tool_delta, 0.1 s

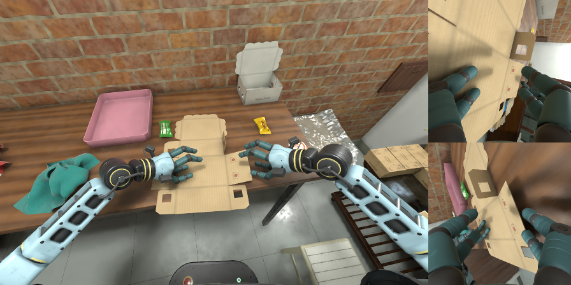R 115 475 308, -68 61 42, 52 80 -31, 60, tips 19 -38 131, 19 39 132, -19 42 131, -19 -38 131. L -76 502 310, 74 50 44, 44 -86 25, 60, tips 19 38 131, 19 -38 131, -19 -38 131, -19 38 131. Base. Head -2 52. Camera 547, 0 78 62, 100 0 0

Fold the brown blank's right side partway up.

R486466500500500501499t500500500i500499500m500495500r500500500 L499495504500499500515t500500500i500484499m500482498r500500500 B500500500
